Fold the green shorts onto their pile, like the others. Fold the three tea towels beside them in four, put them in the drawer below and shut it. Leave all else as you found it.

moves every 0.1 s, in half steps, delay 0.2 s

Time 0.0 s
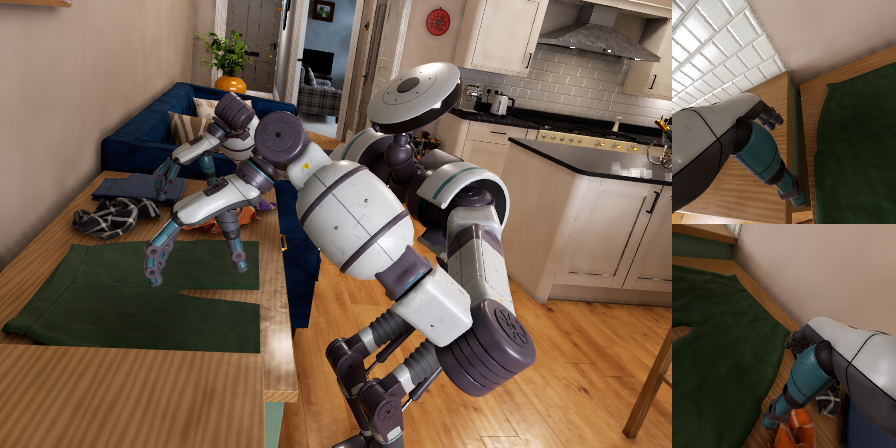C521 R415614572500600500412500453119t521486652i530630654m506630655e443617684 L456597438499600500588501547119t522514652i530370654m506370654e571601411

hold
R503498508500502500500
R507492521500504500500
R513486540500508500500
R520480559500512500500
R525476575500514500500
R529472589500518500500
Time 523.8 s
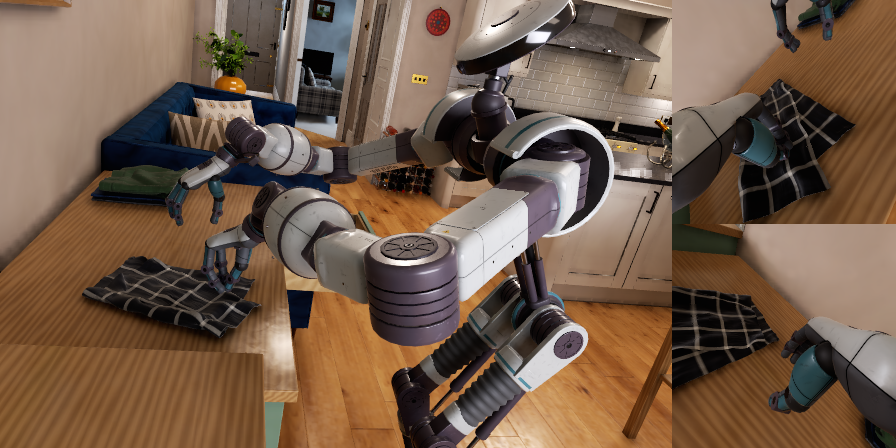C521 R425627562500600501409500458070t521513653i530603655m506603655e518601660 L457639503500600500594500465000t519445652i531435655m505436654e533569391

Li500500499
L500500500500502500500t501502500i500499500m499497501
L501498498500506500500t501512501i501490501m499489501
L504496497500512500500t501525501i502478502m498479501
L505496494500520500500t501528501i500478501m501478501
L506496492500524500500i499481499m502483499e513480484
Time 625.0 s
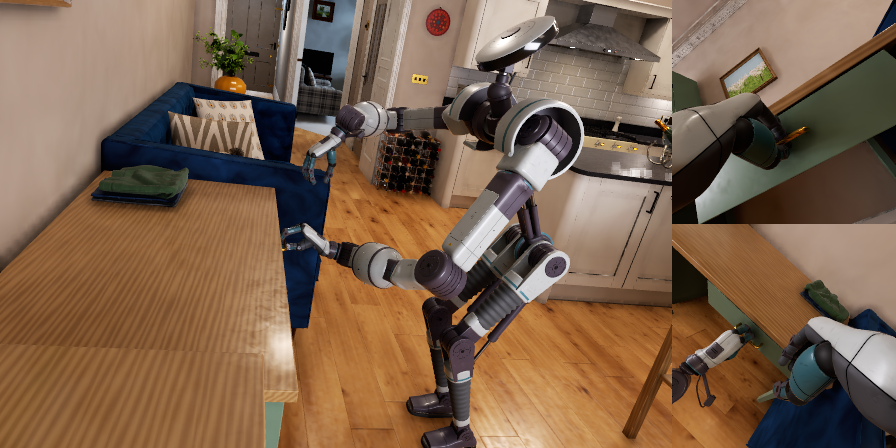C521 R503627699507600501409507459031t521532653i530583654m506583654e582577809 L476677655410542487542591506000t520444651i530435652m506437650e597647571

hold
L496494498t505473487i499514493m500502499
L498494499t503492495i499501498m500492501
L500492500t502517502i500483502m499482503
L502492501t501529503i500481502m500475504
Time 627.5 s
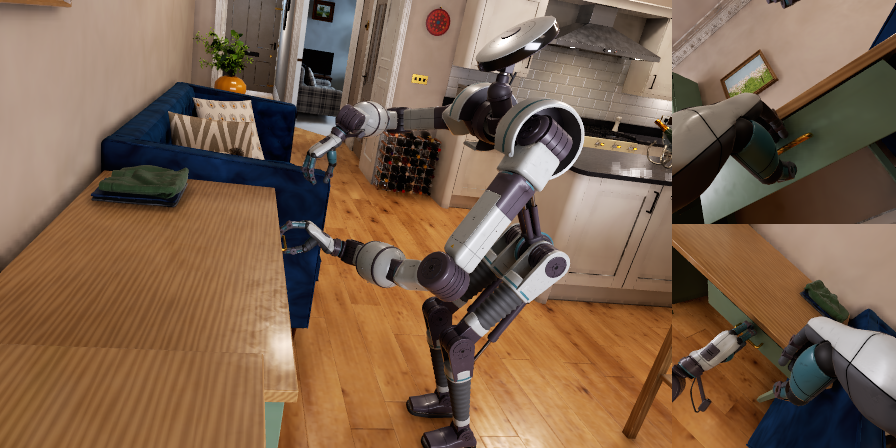C521 R503627699507600501409507459031t521532653i530583654m506583654e582577809 L480675656410542488542591506049t521476653i530407656m506405656e599648569

L521496502i500491500m500501500
L531498505i500496500m500504499
L539500506i500508499m500505499
L538498505i500510499m500504499
L533498505i500509499m500502499
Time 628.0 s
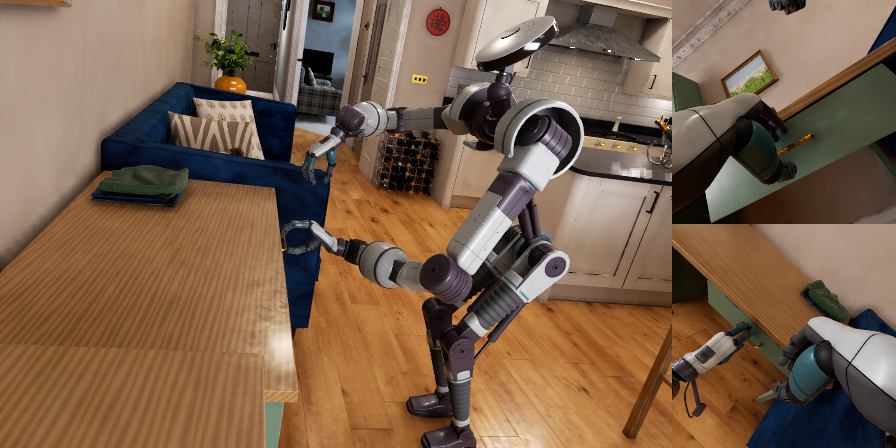C521 R503627699507600501409507459031t521532653i530583654m506583654e582577809 L484674656410543487542590506053t521476653i530398656m506406656e603649568

L523498503
L517500502e503500495
L509500500
hold
hold
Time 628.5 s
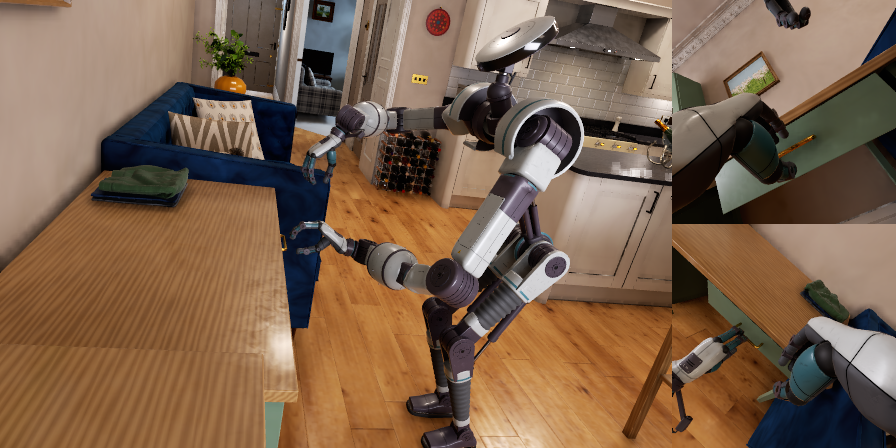C521 R503627699507600501409507459031t521532653i530583654m506583654e582577809 L491674657410543487542590506047t521476653i530408655m506409655e605650566

hold
R502498501t500498500i500503500m500503500 L511494501501500498500t500502500i500498500m500498500
R503496504t500494500i500506500m500506500 L522490500501502494500t500505500i500495500m500494500
R504492504501500503500t500491500i500509500m500509500 L538484497500502491500t500509500i500492500m500491500
R506488505t500489500i500511500m500510500 L547476495501502489500t500511500i500490500m500489500
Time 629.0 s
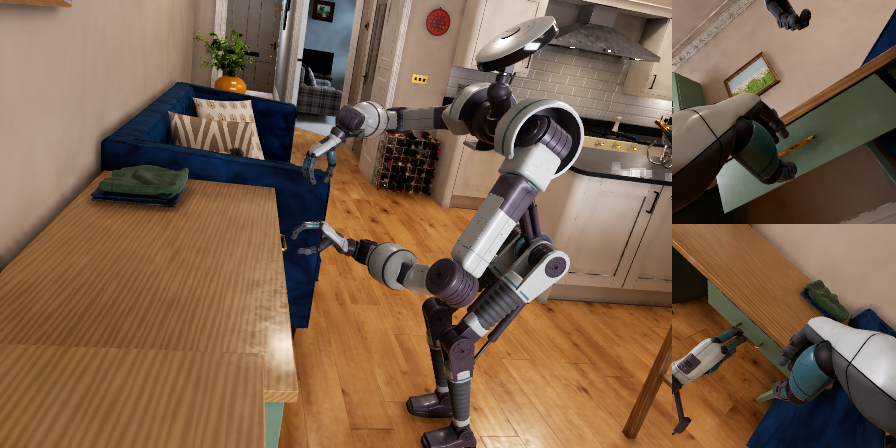C521 R503627699507600501409507459033t521531653i530584654m506585654e582577809 L493673657411544488543590506048t521476653i530407655m506408655e607650565

R507488508501500503500t500489500i500511500m500511500 L556468490502504487500t500512500i500489500m500489500e527496460
R506486510501500503500t500489500i500511500m500511500 L560464488502504487500t500511500i500489500m500489500e527492455
R507486508500500504500t500489500i500511500m500511500 L556462483501504485500t500510500i500490500m500490500e524490456
R507486508t500488500i500511500m500511500 L549460482502504483500e523490458
R507486508498500504500t500489500i500510500m500511500 L540454478501506480500e516484454
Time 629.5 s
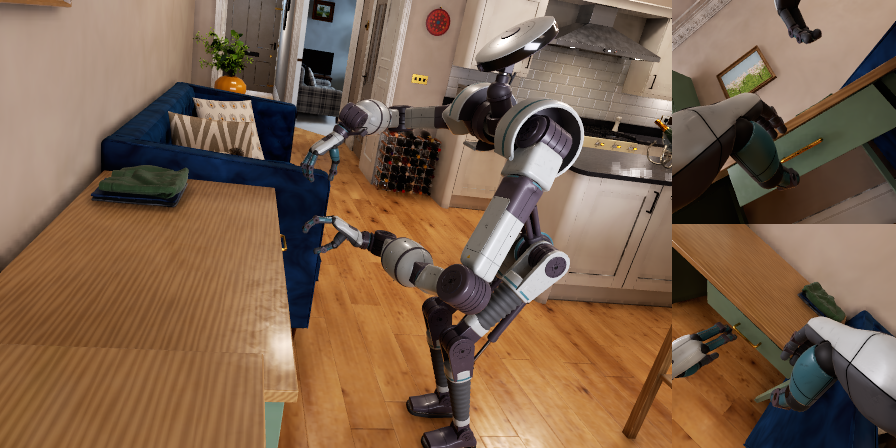C521 R505624701504600502409505459065t521516653i530601654m506601654e585574811 L507667655416554491553584506080t521492653i530391655m506391655e614649555

R504486509498500504500i500507500 L535452475501506476500e510480454
R504486509498500504500 L532448471502506474500e504474453
R504486509498500504500m500501500 L531446469501506471500e499472453
R505486507498500504500 L531444466501506471500e495466453
R505488507498500504500 L530442463500508473500e490464453
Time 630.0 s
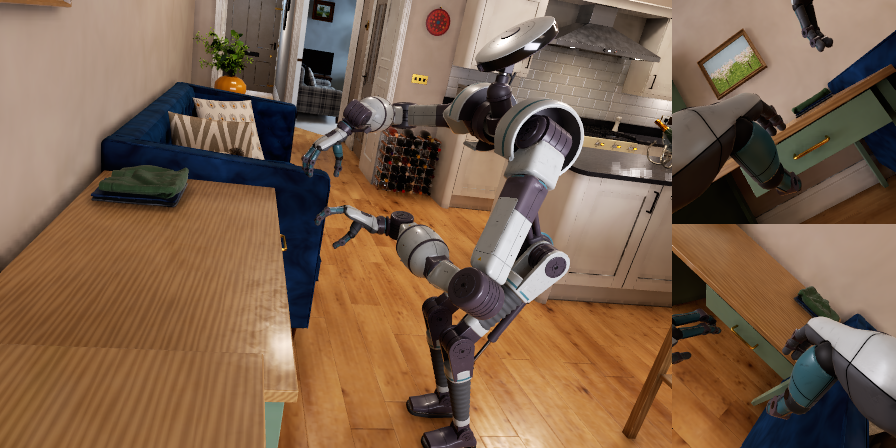C521 R506620703501600500409501459089t521503653i530613655m506613654e589570814 L518655649429570496570571503090t521497653i530387655m506387655e616643542

R503486508498500504500 L524440461500508473500e484460452
R503488508498500504500 L519438458500506473500e480456454
R503486508498500504500 L515440461502506474500e479454458
R504490506498500504500 L512448463500506478500e479456462
R503494504 L508460471500504482500e480466472
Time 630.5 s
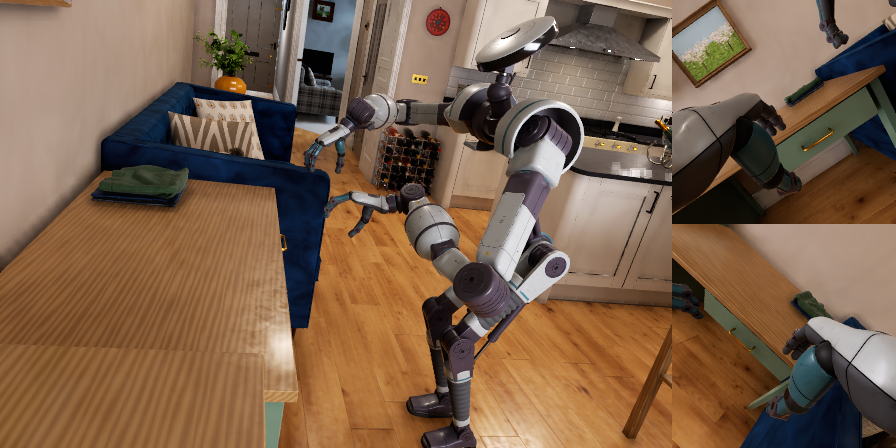C521 R507617705497600499409497459090t521503653i530613655m506613654e592566816 L525640639448585500585552499090t521497653i530387655m506387655e612632530

R501494503499500502500 L502470479499502488500
R499496502 L499486488
L500496496499500497500
hold
hold
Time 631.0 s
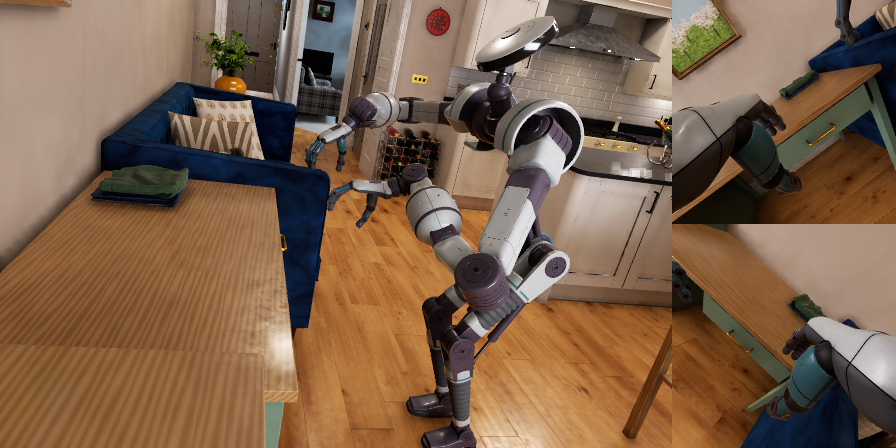C521 R507615706496600498409495459090t521503653i530613655m506613654e594565817 L527633634458591502591542496090t521497653i530387655m506387655e610627525

hold
hold
hold
hold
hold
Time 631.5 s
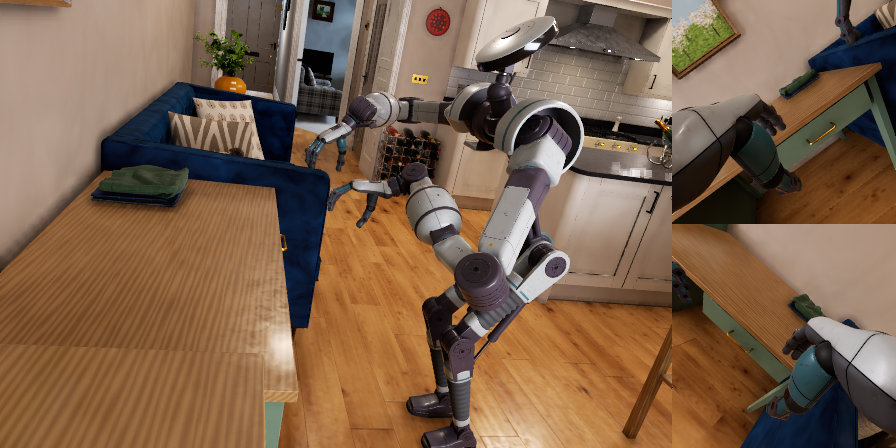C521 R507615706496600498409495459090t521503653i530613655m506613654e594565817 L527633634458591501591542496090t521497653i530387655m506387655e609627525

hold
hold
hold
hold
hold
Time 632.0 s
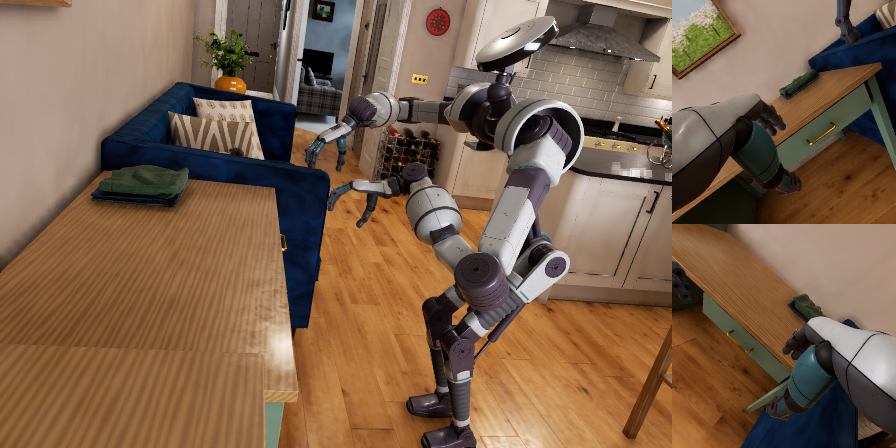C521 R507615706496600498409495459090t521503653i530613655m506613654e594565817 L527633634458591501591542496090t521497653i530387655m506387655e609627525

done
